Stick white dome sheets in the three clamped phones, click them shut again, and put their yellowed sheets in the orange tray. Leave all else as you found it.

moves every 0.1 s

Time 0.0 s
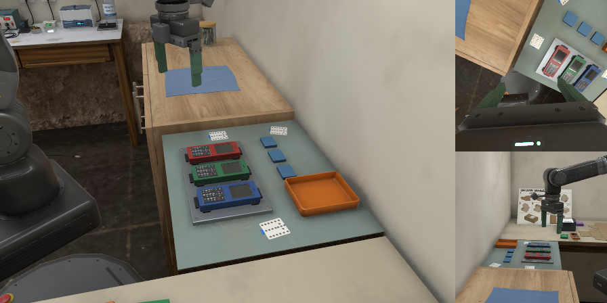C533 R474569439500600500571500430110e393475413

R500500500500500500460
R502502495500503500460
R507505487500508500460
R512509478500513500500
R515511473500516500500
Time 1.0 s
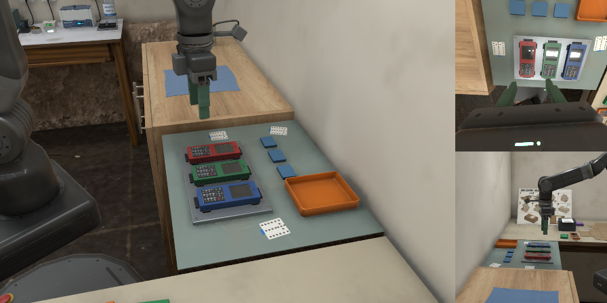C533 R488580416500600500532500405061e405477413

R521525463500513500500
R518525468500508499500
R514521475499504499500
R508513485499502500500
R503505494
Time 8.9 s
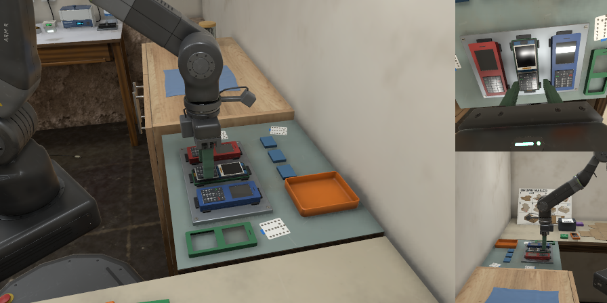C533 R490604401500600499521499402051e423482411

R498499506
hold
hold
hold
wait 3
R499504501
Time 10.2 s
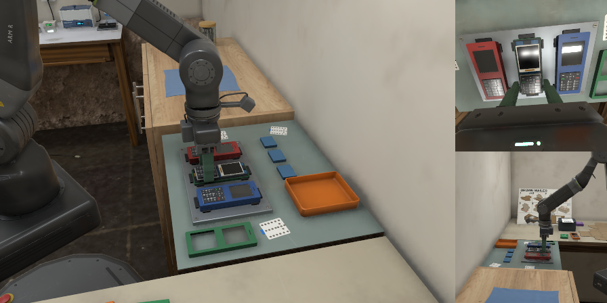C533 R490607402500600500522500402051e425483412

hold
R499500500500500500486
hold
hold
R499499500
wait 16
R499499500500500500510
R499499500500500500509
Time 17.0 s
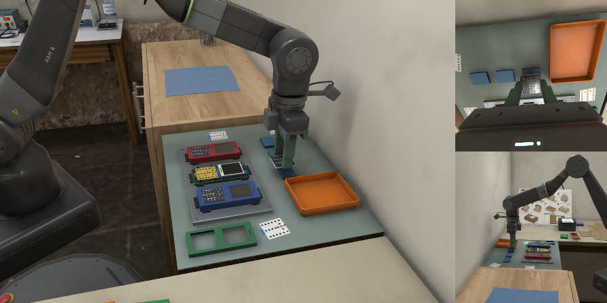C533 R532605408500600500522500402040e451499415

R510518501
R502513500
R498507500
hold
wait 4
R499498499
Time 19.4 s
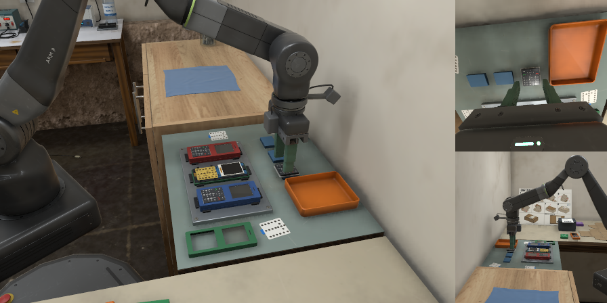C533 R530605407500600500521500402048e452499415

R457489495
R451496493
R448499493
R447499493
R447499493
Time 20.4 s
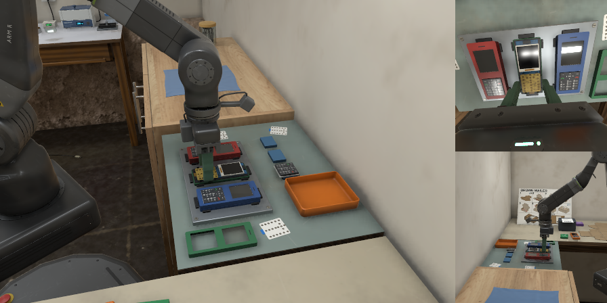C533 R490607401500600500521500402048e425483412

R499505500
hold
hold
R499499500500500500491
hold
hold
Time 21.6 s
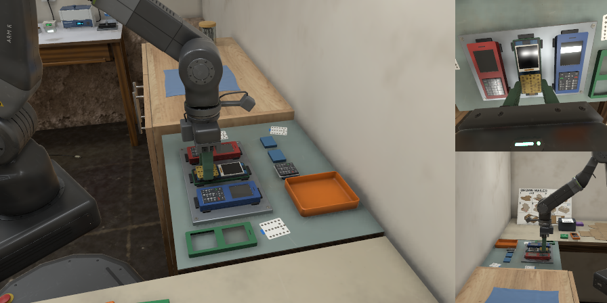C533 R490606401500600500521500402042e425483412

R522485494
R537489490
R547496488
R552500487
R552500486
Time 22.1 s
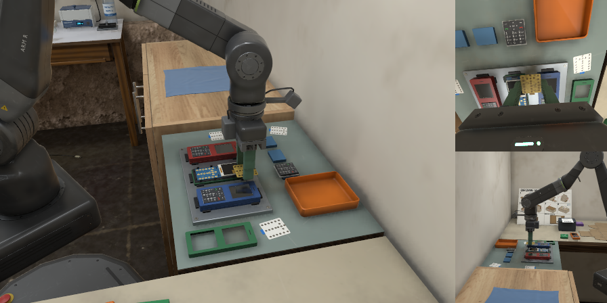C533 R513603395499600500521500402042e437489410

R551499486
R551499486
R551499486
R550500487
R541504489
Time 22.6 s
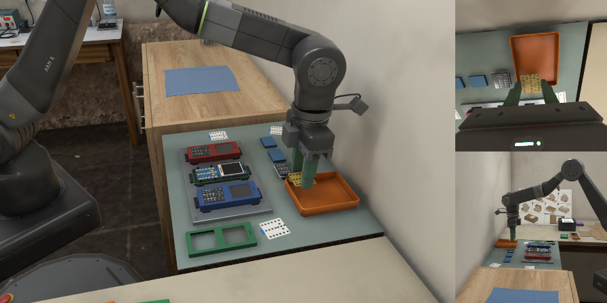C533 R540603388499600500522500402042e457503406

R529508492
R515505496
R504501499
hold
hold
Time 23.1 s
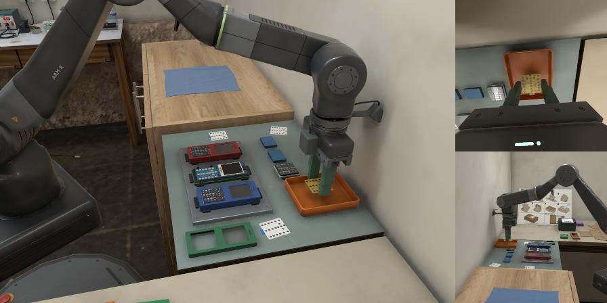C533 R546605387500600500521500402042e463509405

R499507500
R499515500
R499516500
R499512500
R499506500
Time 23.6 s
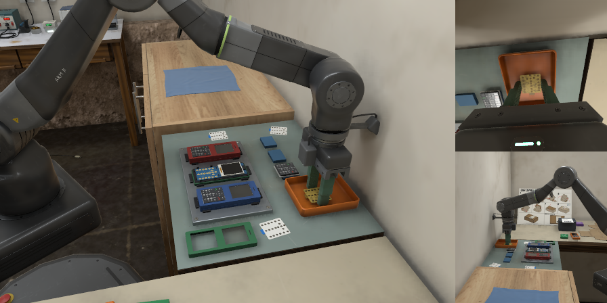C533 R546612387500600500521500402042e465512405

hold
hold
R498499501500500500510
R498499501500500500509
R499499500
hold
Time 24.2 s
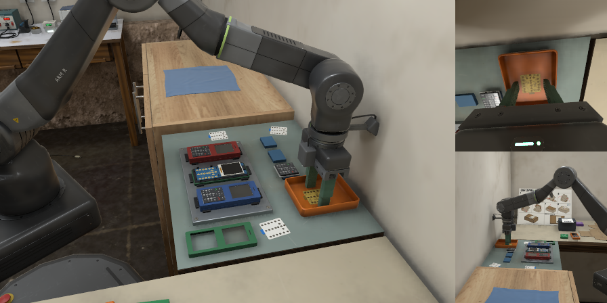C533 R546612387500600500521500402051e465512405

hold
hold
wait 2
R499489500
R498481502
R491479511500500499500
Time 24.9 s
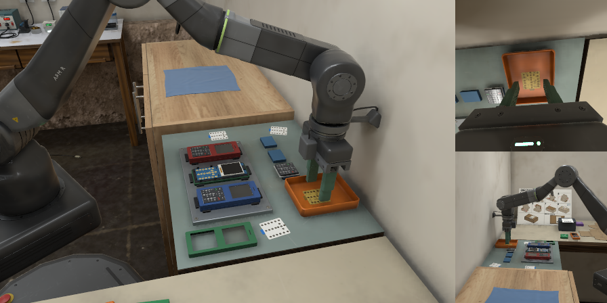C533 R546607387500600500521500402051e464510405

R484484522
R478489533500500499500
R473496540500500499470
R471499544
R471499544501500499500
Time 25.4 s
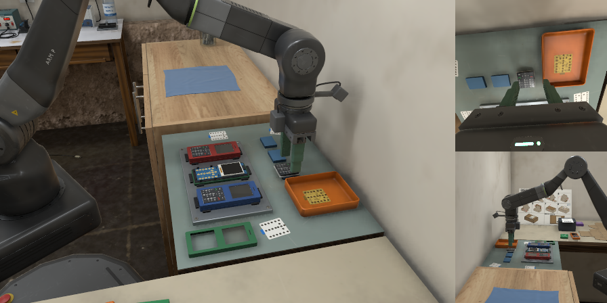C533 R533604407502600500521499402050e453500414

R471499544501500499500
R470499544501500499500
R470499544
R471499544500500499500
R471499544
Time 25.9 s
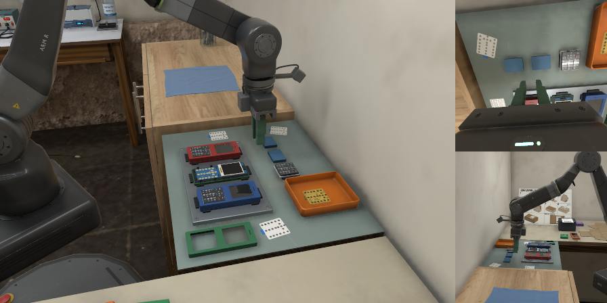C533 R518604430504600500521499402021e441492424

R471500543501500499500
R472503542
R474507539501500499500
R479512530
R485514520
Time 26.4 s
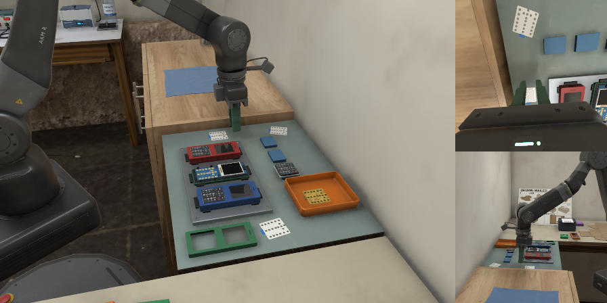C533 R506607449506600501521500402021e433490432

R492510510
hold
hold
hold
hold
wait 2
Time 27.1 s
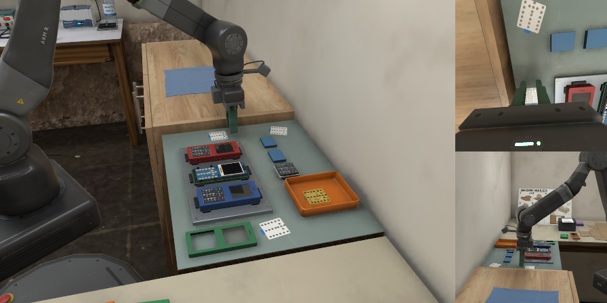C533 R504610451505600501521500402021e433490434

R498504500
R497509500
R497509500
R498506500
R499503500
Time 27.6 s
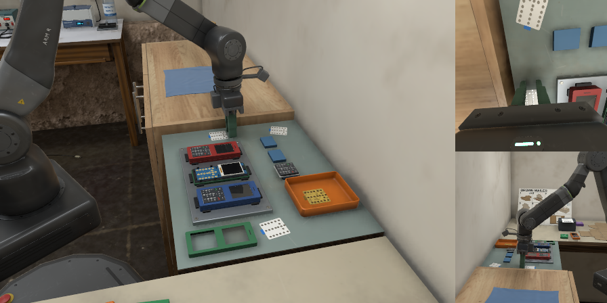C533 R504613451505600501521500402021e435491435

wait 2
R499501499
R498501499
R496501499
R494500499
R492500498
R491500498
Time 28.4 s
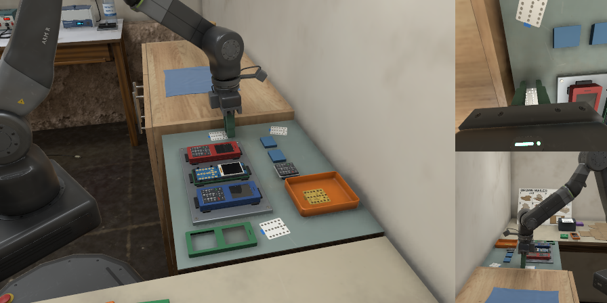C533 R502613451506600501521500402021e433491434

R491500498
R490500497
R490500497
R490500498
R490500498
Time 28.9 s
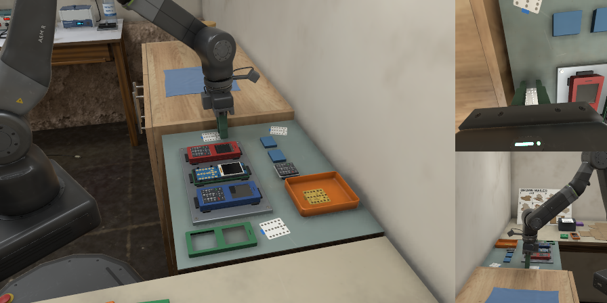C533 R498613450505600501521500402021e431489433

R490500498
R490500498
R490500498
R490500498
R490500498
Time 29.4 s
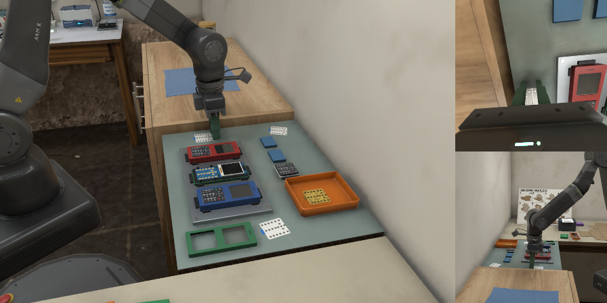C533 R492613449505600501521500402021e428487432

R491500498
R491500498
R490500498
R490500498
R490500498
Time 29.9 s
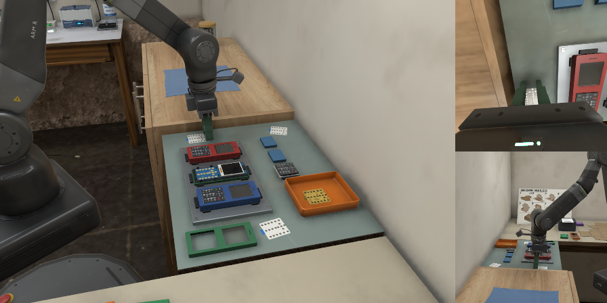C533 R488613448505600501521500402021e425486432

R491500498
R491500498
R491500498
R491500498
R491500498
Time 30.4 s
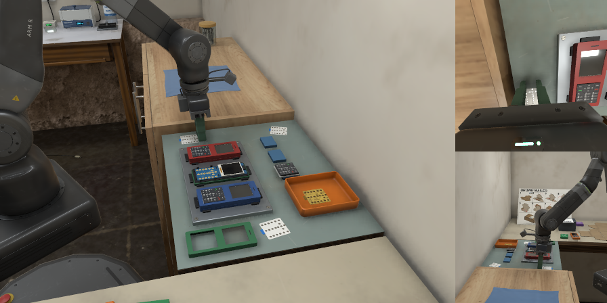C533 R483613447505600501521500402021e422484431

R491500498
R491500498
R491501498
R491501498
R491501498
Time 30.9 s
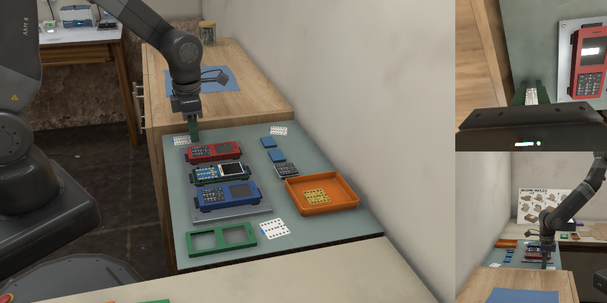C533 R479613446505600501521500402021e419483430

R491501498
R491501498
R492501498
R492501498
R491501498
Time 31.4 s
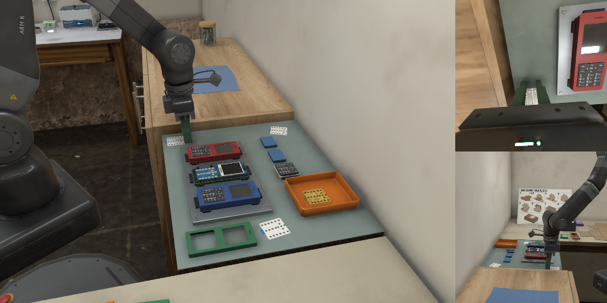C533 R475613445505600501521500402021e416482429

R491501498
R491501498
R491501499
R492501499
R492501498
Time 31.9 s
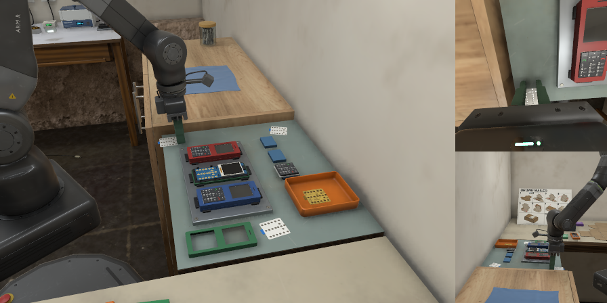C533 R470613444505600501521500402021e413481428

R492501498
R495501499
hold
hold
R501497500
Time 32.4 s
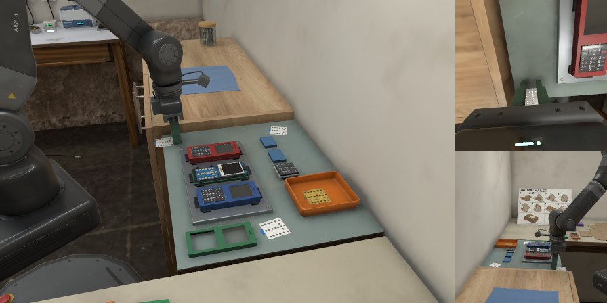C533 R468613444505600501521500402021e412480427

R502494500500500501500
R499494500498500507500
R494497499497500514530
R491499498496500518500
R489499498496500519500
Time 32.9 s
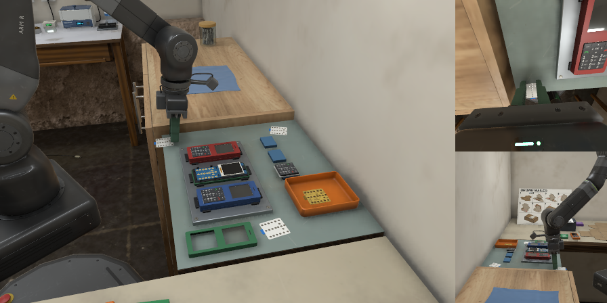C533 R466611443485599497521500402021e416482428

R489498498496500519500
R489498497496500519500
R490498497496500519500
R490498498496500519500
R490497498496500519500
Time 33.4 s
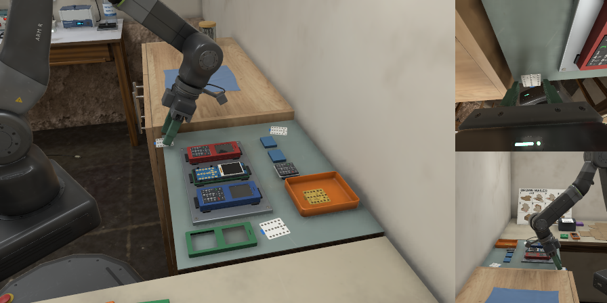C533 R461610442452587490521500402051e429488433

R490497497496500519500
R490497497496500519500
R491497498496500517500
R494497499498500510500
hold
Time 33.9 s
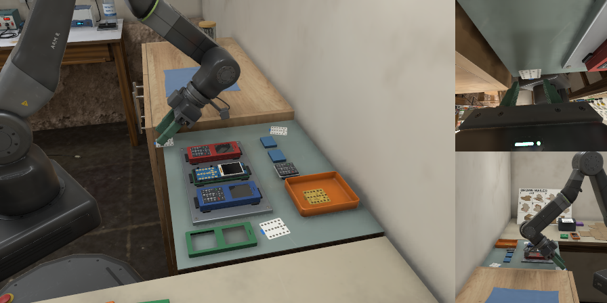C533 R457609441431571485521500402051e439495437

hold
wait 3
R499500500
R499501500
hold
hold
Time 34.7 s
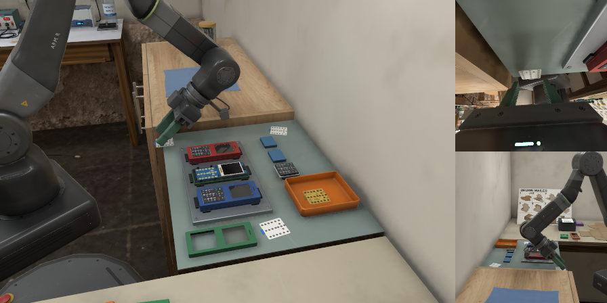C533 R457609441431571485521500402051e440495438

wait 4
R499502499
R499505499
R499506499
R499505499
R499503499
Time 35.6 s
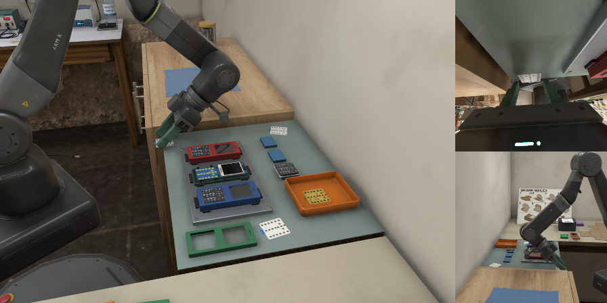C533 R457611441431571485521500402051e441496438

hold
hold
R499499500500500500488
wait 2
R499500500
hold
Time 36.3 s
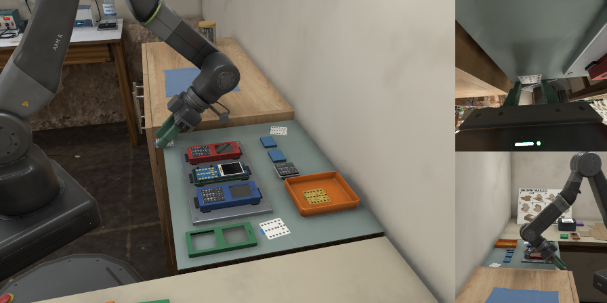C533 R457612441431571485521500402042e441497438

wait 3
R499495500
R500488499
R502477496
R505472491
R514479478
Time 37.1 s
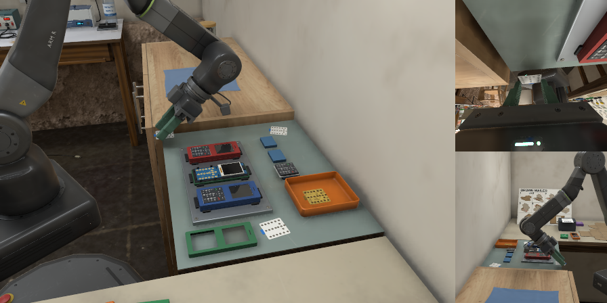C533 R458604439431571485521500402042e437493435

R523491466499500501500
R528498460
R529500459
R528500459500499501500
R528500459
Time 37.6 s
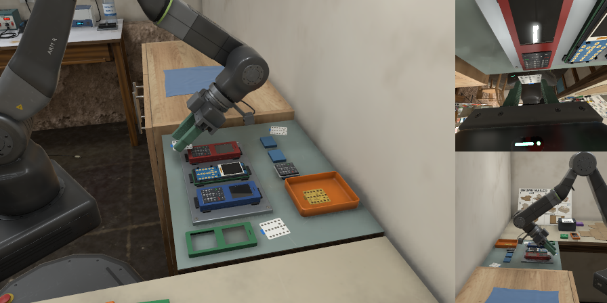C533 R471601421430570485521500402042e446497426

R528500460
R527500461499500500500
R521504469
R515508478
R507506489
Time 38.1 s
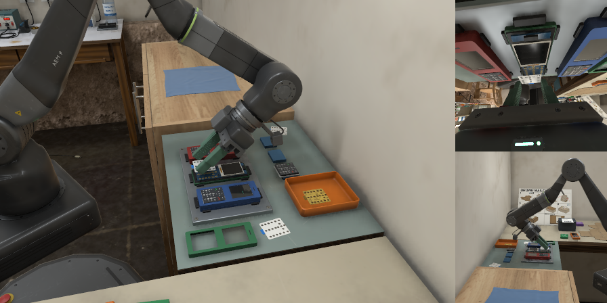C533 R486603402429569485521500402042e456503417

hold
hold
hold
hold
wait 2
R499502500
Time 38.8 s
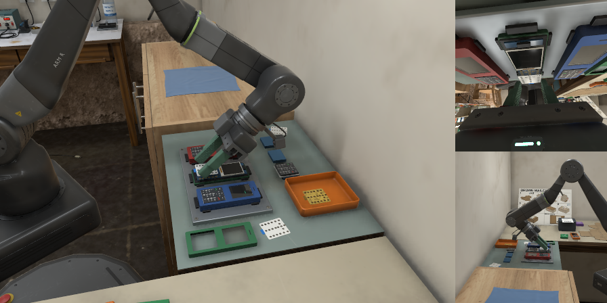C533 R486604401429569485521500402042e457504417

R499505500
R499506500
R499504500
R499502500
hold
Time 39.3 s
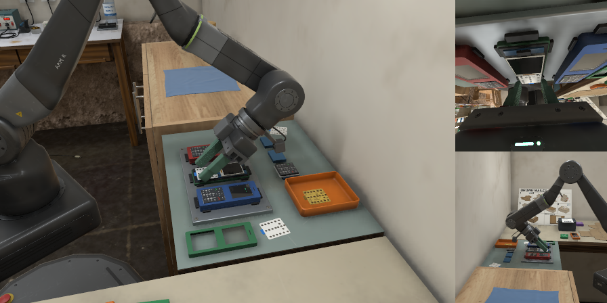C533 R486606401429569485521500402042e458505417

hold
hold
R498499500500500500510
R498499500500500500507
hold
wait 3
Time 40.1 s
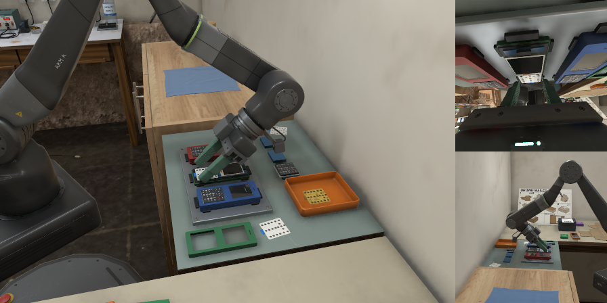C533 R486606401429569485521500402049e458505417

R499500500
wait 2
R499499500
hold
R499496500
R499491500
R500491500501500495500
R500496500503500488500
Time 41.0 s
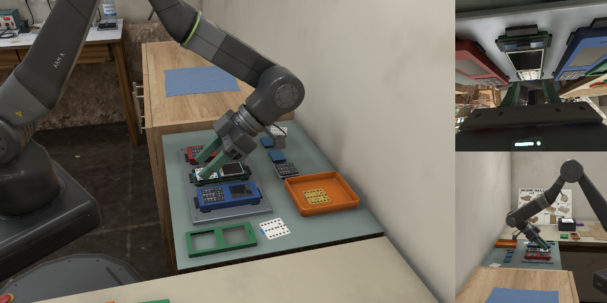C533 R486604401431571485521500402049e456503417

R500500500504500483500
R501501501504500482500
R502501501504500482466
R502501501504500482500
R502501500504500481500
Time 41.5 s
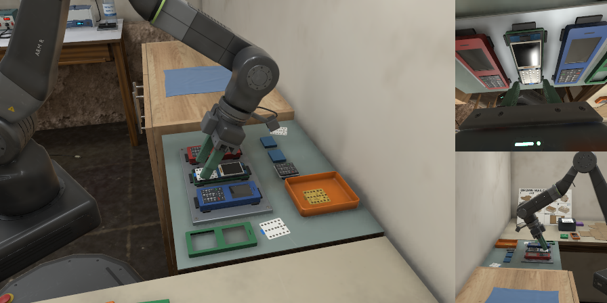C533 R487605401457590491521501402049e443492415

R502501500503500481500
R502500501503500482500
R502500501504500482500
R502500501504500482500
R502500501503500483500
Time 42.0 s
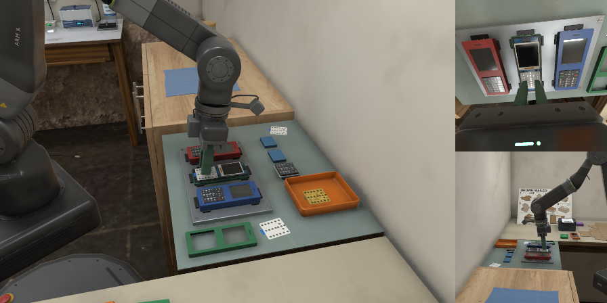C533 R489606401489599498521500402015e428484412

R501499501502500487500
hold
hold
hold
hold
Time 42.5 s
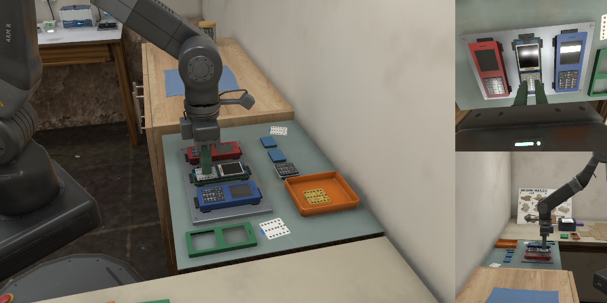C533 R489606401500600500521500402015e424482412

R500503501
R500506501
R499507500
R499506500
R499504500
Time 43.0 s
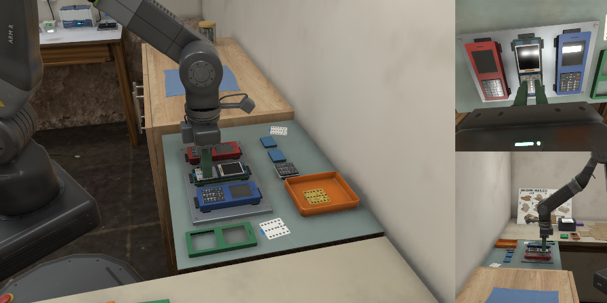C533 R490608402500600500521500402015e426483412

hold
hold
R499498500
R501492501
R515488502
R530489504501500500536
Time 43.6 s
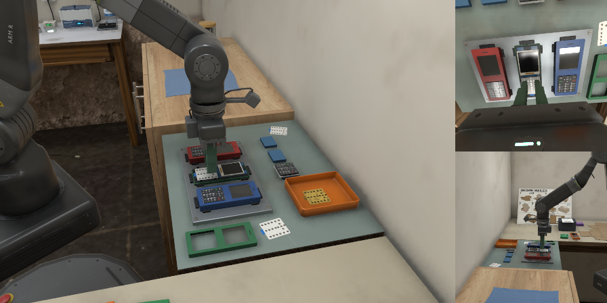C533 R494605402500600500521500402015e425483412

R542494506
R547497507
R548499507
R548500507
R548500507
